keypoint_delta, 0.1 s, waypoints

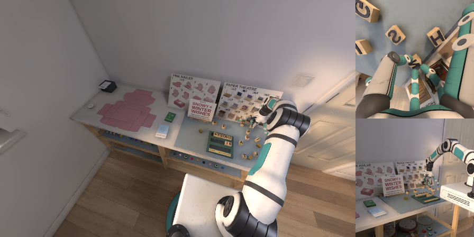R 611 789 556, 0 100 0, 62 0 79, 27, tips 0 -21 147, 113 -37 129, 12 18 147, -13 18 147, -109 -35 133. Base. Camera 828, 0 78 62, 100 0 0

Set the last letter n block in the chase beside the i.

R499505500513500516489500485t500504500i500500500m497496500r503495500l497499496 B500501500
